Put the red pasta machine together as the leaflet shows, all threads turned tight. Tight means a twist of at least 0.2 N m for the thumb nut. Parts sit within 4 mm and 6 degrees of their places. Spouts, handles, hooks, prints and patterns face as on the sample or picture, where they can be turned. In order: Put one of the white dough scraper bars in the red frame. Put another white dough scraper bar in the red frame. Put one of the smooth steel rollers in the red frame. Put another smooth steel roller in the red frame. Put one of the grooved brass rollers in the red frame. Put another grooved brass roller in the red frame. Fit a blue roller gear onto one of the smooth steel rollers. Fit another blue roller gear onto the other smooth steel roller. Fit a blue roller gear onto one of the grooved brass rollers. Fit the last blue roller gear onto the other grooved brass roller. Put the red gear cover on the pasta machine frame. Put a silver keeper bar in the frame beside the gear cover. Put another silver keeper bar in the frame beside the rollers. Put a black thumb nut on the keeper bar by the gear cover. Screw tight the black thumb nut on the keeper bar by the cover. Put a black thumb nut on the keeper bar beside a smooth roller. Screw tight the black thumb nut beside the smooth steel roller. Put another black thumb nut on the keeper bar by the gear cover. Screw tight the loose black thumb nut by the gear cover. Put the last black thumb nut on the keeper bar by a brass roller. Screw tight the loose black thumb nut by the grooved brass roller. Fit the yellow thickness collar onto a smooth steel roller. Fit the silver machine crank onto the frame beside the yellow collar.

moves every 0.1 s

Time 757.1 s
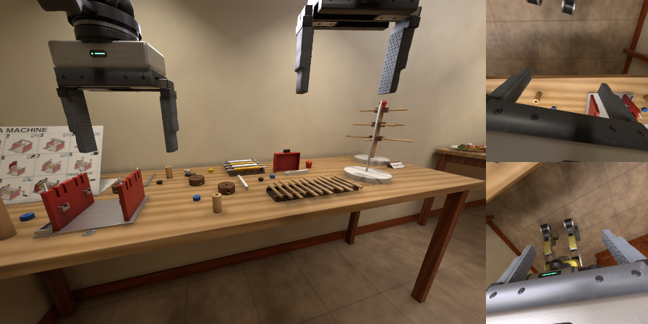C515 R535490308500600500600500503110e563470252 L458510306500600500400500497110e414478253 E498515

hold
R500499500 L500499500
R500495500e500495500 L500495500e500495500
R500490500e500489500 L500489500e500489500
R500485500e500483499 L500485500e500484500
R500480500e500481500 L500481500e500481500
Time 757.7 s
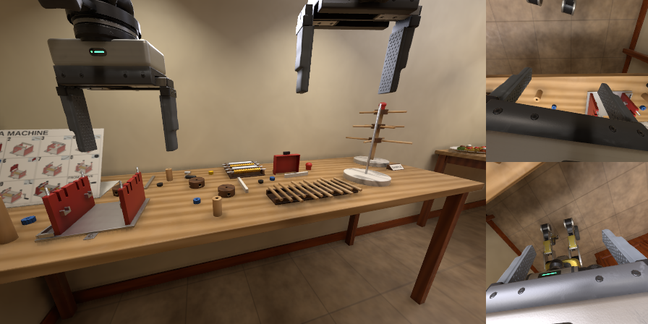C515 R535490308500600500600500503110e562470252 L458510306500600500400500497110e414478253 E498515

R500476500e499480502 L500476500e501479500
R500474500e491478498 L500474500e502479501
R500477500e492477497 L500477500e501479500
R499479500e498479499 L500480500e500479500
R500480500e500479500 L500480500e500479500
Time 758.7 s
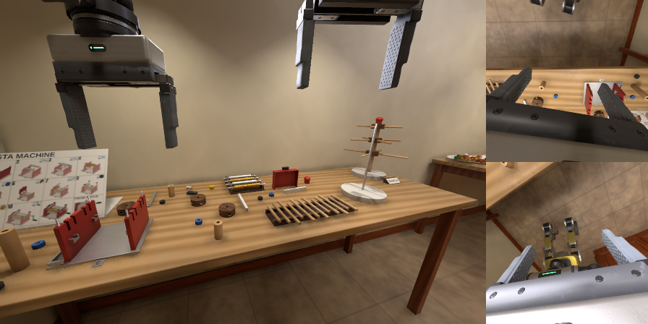C515 R535488308500600500600500503110e560470251 L458509306500600500400500497110e414478253 E498515

R500479500e501479500 L500479500e500479500
R500479500e500479500 L500480500e500479500
R500480500e499479499 L500480500e500479500
R499479500e499479499 L500479500e500479500
R500479500e502480501 L500479500e500479500
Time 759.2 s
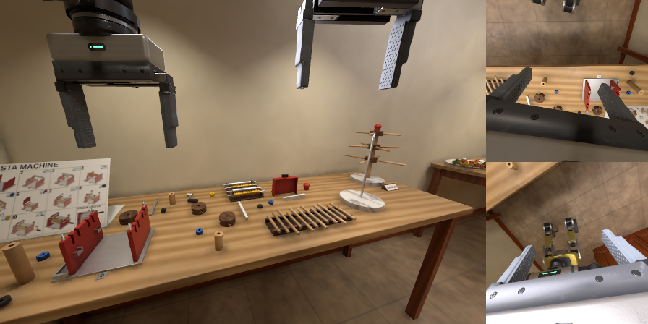C515 R535488308500600500600500503110e560470251 L458508306500600500400500497110e415478253 E498515

R501479500e501479501 L500479500e500479500
R501480500e501479500 L500480500e500479500
R499480500e500479500 L500480500e500480500
R499479500e500479500 L500479500e500480500
R500480500e504480502 L500480500e499479500
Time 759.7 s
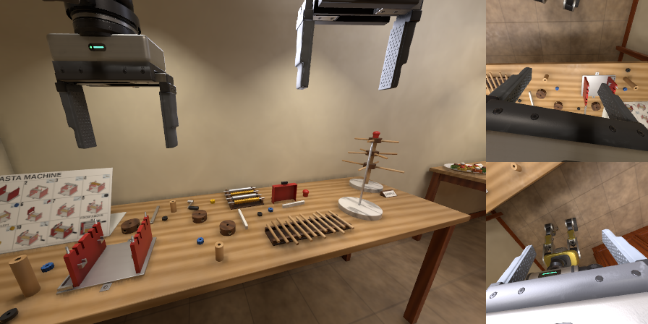C515 R535488308500600500600500503110e560470251 L458509306500600500400500497110e415478253 E498515

R500483500e508480502 L500483500e498480500
R500489500e506483500 L500488500e498483500
R500494500e502490499 L500494500e499491500
hold
hold
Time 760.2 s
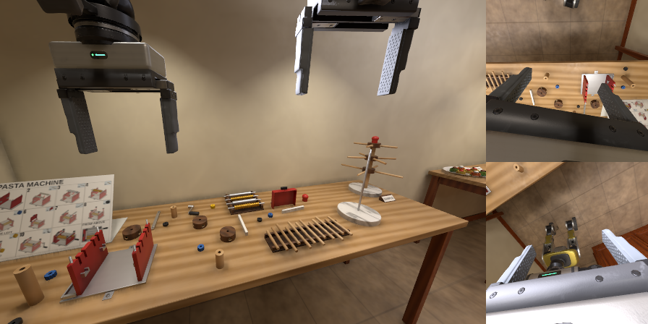C515 R535490308500600500600500503110e563470251 L458510306500600500400500497110e414478253 E498515

hold
hold
R504508499500500500493 L495504499500500500490e493504502
R509518499500500500477e522502497 L490510498500500500468e484510503
R514528498e538507500 L483517496
R517537498500500500483e546513503 L479521495500500500477
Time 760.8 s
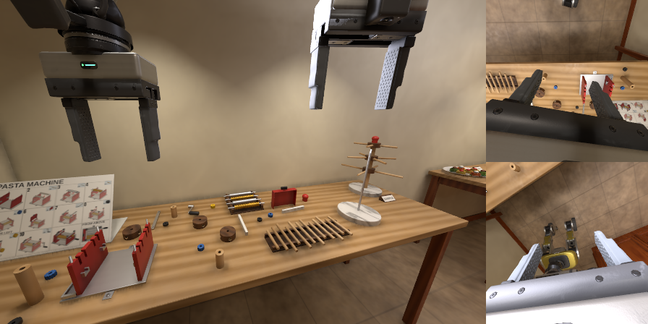C515 R538497308500600500600500503087e572471251 L454515305500600500400500497078e408482254 E498515

R519542496e548518505 L477523495
R520543496500500500484e547524508 L477523495500500500492e475517495
R520542496e544528511 L482518496e480515498
R518539497500500500494e539530512 L488511498
R514530498e529525510 L495505499
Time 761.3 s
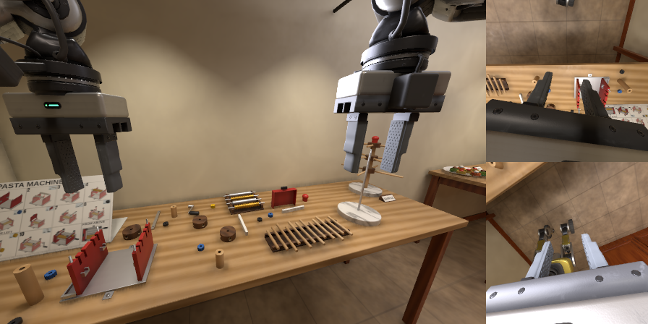C515 R547518306500600500600500503048e596484255 L444524302500600500400500497048e397489251 E498515

R510520498e519519508
R505509499
hold
hold
hold
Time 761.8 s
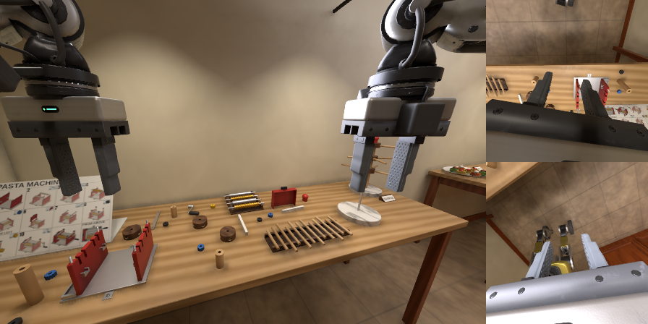C515 R551525305500600500600500503048e601489257 L443525302500600500400500497048e396489251 E498515

hold
R500500500 L500500500500500500488
hold
hold
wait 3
B503500500
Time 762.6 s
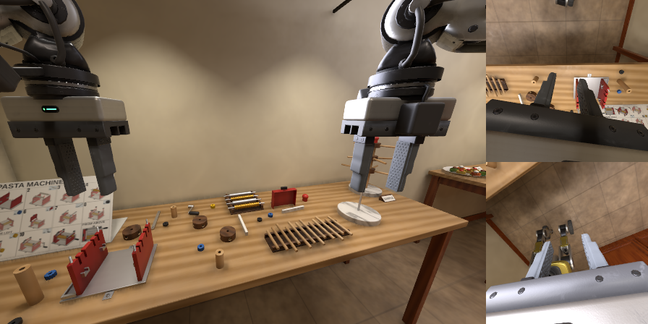C515 R551525305500600500600500503048e601489257 L443525302500600500400500497036e396489251 E498515

B510500500
L500500501 B521500499
B532500498
B543500498
B551500498
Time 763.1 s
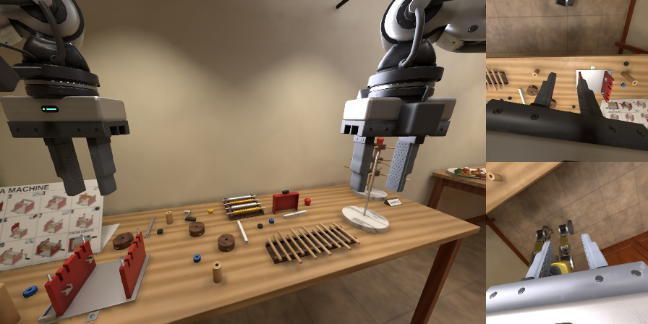C515 R551525305500600501600500503048e601489254 L443525302500600500400500497036e396489248 E498515

B558500498
B563500497
B566500497
B567500497
B566499497
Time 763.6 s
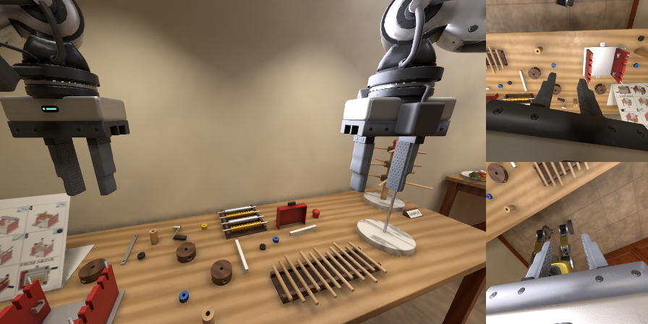C515 R551525305500600500600500503048e601489253 L443525302500600500400500497036e396489247 E498515

B563499497
R500500499 B558500497
B551500498
B543500498
B534500498
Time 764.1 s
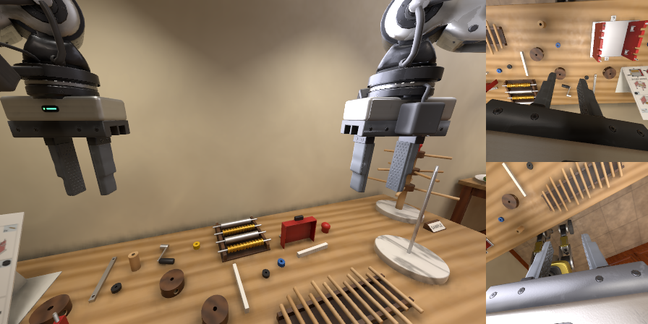C515 R551525305500600500600500503048e601489255 L443525302500600500400500497036e397489248 E498515

B524500499
B513500500
hold
hold
hold
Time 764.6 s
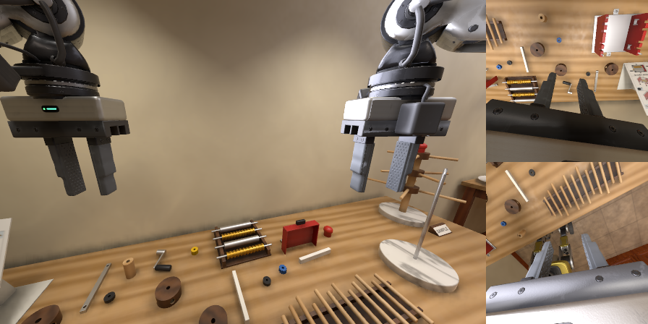C515 R551525305500600500600500503048e601489257 L443525302500600500400500497036e396489251 E498515

hold
hold
hold
hold
L505508503500499500500
L511518507
